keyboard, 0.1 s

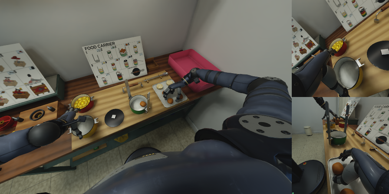R 177 572 371, -17 83 -53, -98 -9 17, 60, tips 15 9 125, 24 84 125, 6 85 125, -10 41 66, -22 39 59. L -355 521 177, 1 100 -1, 44 -1 -90, 96, tips 15 35 108, 21 -128 109, 4 -129 110, -12 -129 106, -30 -123 86. Head -19 56. Camera 618, 0 83 56, 100 0 0

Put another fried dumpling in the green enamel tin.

R> a1 f3 s1 x22
